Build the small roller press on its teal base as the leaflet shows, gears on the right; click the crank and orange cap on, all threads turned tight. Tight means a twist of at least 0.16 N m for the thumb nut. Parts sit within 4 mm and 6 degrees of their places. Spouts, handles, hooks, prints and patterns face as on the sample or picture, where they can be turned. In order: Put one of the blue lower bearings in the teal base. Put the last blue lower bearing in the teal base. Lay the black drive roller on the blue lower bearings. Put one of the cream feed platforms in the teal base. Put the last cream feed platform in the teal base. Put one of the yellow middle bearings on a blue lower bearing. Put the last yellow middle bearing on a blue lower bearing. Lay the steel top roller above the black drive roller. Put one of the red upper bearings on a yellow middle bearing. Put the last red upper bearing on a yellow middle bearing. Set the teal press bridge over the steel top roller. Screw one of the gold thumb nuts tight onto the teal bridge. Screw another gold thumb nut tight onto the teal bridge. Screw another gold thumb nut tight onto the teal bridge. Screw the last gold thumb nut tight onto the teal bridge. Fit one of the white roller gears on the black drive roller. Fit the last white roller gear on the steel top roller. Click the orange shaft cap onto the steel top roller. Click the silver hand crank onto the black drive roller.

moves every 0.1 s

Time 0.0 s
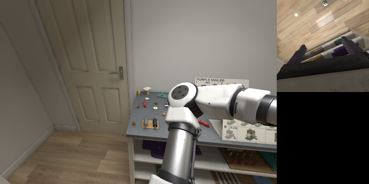C529 R582579249500600500408500539110e536548321 E523529

hold
hold
R500501500e500498501
Re500496502
Re500493503
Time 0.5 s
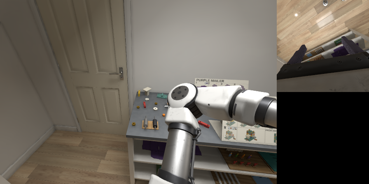C529 R582581249500600500408500539110e536549322 E523529

Re500492503
Re500490504
Re500490504
Re500489504
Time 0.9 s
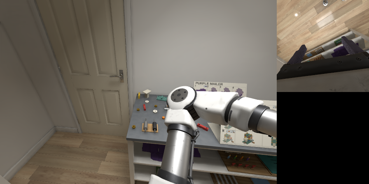C529 R582588249500600500408500539110e536551323 E523529

Re500489504
Re500489504
Re500490503
Re500492502
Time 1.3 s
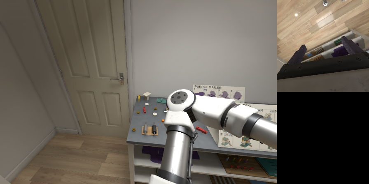C529 R582597249500600500408500539110e536556324 E523529

R500499501e500494502
Re501496501
hold
hold
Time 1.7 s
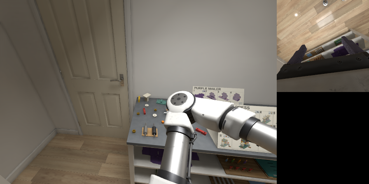C529 R582600249500600500408500539110e537557325 E523529

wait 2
E499501
E486513
E460536
E431562
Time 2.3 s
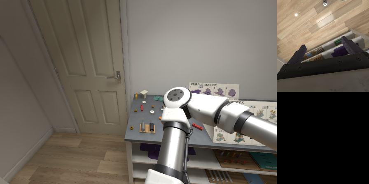C531 R582599252500600500407500537110e534556326 E522531

E415575
E422569
E449546
hold
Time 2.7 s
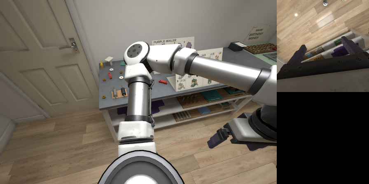C548 R569593281500600500400500504110e499550335 E502548

hold
hold
hold
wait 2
B501500500
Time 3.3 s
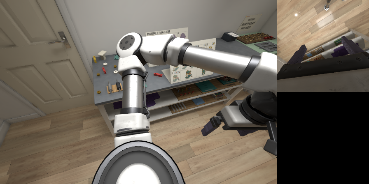C550 R568592283500600500400500500110e496549335 E500550

B506500502
B514500506
R500501501 B525500511
B535500515
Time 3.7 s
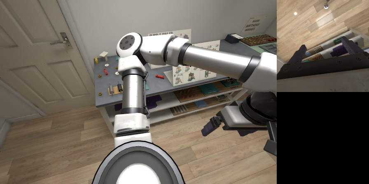C550 R568592283500600501400500500110e497550334 E500550

B544501518
B551501521
B558501523
B563501526
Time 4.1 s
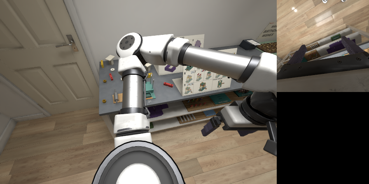C550 R568592283500600500400500500110e497550332 E500550

B567501527
B569501529
B570502529
B569502529
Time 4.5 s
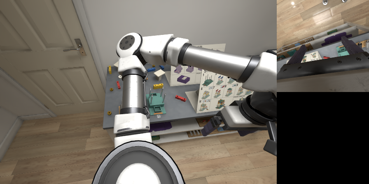C550 R568592283500600500400500500110e497550331 E500550

B567501528
B564501527
B559501524
B553501522
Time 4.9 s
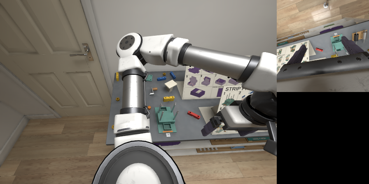C550 R568592283500600500400500500110e497549332 E500550

B546501519
B538501516
B528500511
B518500507
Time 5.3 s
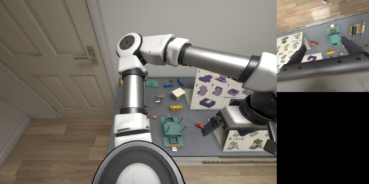C550 R568592283500600500400500500110e496549334 E500550

B508500504
hold
hold
hold
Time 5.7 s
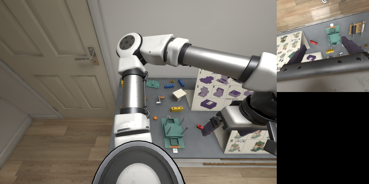C550 R568592283500600500400500500110e496550335 E500550

hold
hold
hold
R499503507500492499484
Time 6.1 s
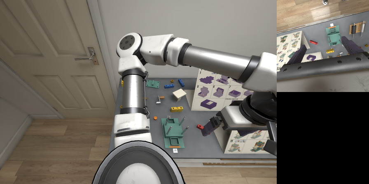C550 R568592283500600500400500499110e496550335 E500550

R497506516500483499500
R494510526499474498500
R493513532499466497500
R492515538499460496500
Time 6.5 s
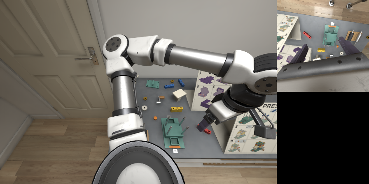C550 R565597295504600500409503458094e485550334 E500550

R492516541499457496500
R491516541499457496500
R492515539498459496500
R493513533498465496500
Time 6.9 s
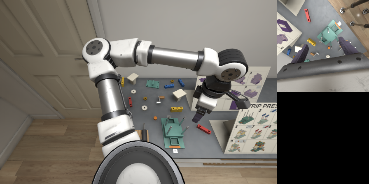C550 R562604312509600501450505413094e470551330 E500550

R494511528498470497500
R494511529498469497500
R493513533497466496500
R492515537496462496500e483510495
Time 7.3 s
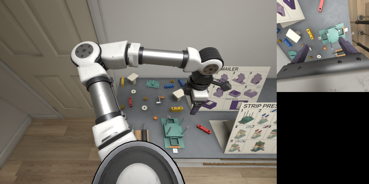C550 R559608323513599502489503401094e462553328 E500550

R492515538495461496500e485509495
R493513533495465496500
R494511528496470496500
R497511528496470496500
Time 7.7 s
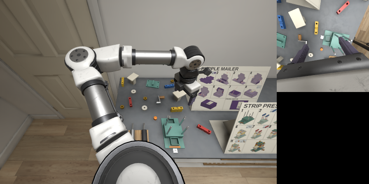C550 R556614338518598503545494411094e457556326 E500550

R499513532495467496500
R502515536493462496500
R506516537492460495500
R510514532493464495500
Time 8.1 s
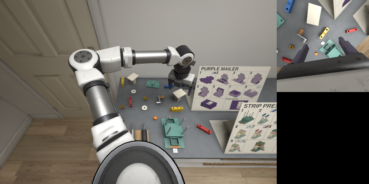C550 R558621353523597504584482449094e457558327 E500550

R511512527494470496500
R512511526493471496500
R514513529492468496500
R517515533491463495500
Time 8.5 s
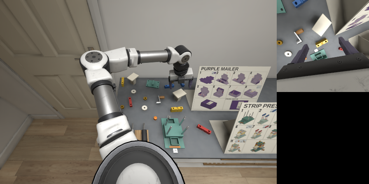C550 R563626365526596504596474494094e463561330 E500550

R518516535490460494500e520515511
R516515533490463495500
R515514530491468495500
R514512527492470495500
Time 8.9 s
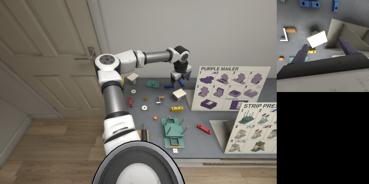C550 R570633379531595505583470546094e471567334 E500550

R513512527492470495500
R515513531489466495500
R518515536487462494500
R520517538486459493500
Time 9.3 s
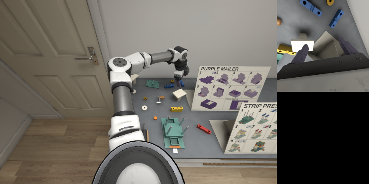C550 R577639392536593506546477586094e481572337 E500550

R519517538485459493500
R518516536485461493500
R516515533487465494500
R513512526490473495500
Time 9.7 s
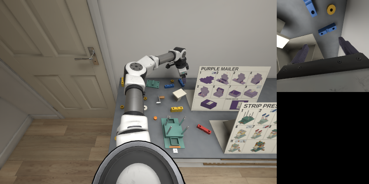C550 R584646407540591507493495600094e496579339 E500550

R509508518493481496500
R504503510497489498500
hold
hold
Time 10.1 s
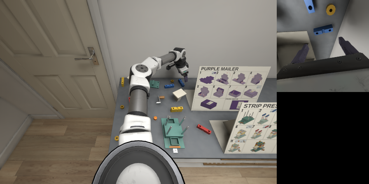C550 R586647410541591509479500598094e502581339 E500550

hold
R502509502
R503519503
R505526504
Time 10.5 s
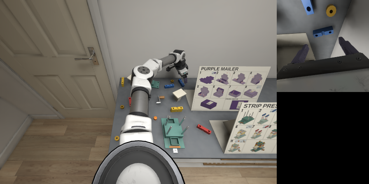C550 R587652411541591509480500598094e503583339 E500550

R505527504
R505527503
R504524502
R505522502
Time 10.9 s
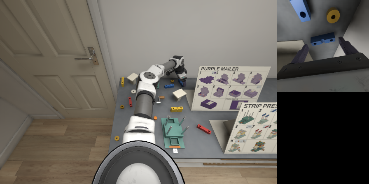C550 R589663412541591509480500598094e510590338 E500550

R504519501
R503511500
hold
R500500500
hold
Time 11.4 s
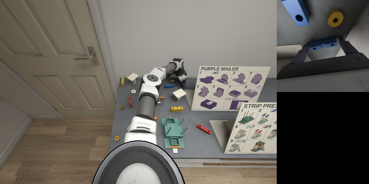C550 R590667413541591509480500598094e513593337 E500550

R500500500500500500460
R500500500500500500460
R500500500500500500460
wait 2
R500500500500500500460
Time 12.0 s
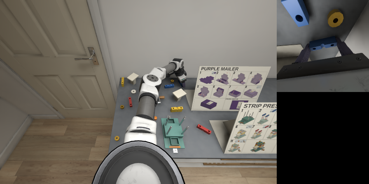C550 R590667413541591509480500598075e513593337 E500550

R500500500500500500490
R500500500500500500490
R500500500500500500490
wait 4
R497489500
R494476498500501500500
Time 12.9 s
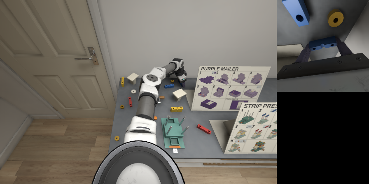C550 R590666412541591509480500598075e512592337 E500550

R490465494501505502500
R486462487503511504500
R479464476506522508500
R474469465509533511500
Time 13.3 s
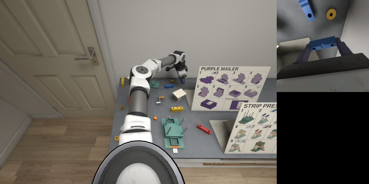C550 R583651407537593507497494600075e499581339 E500550

R471473459511540513500
R470476458511542514500
R470477457509543514500
R470477457508544514500
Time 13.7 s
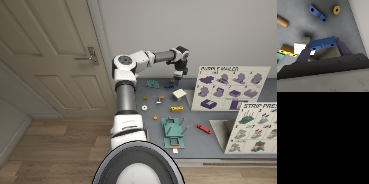C550 R571640390522597505555484582075e484568338 E500550

R471477459506543513500
R473478462504540512500
R478481467502535510500
R481484471501531509500
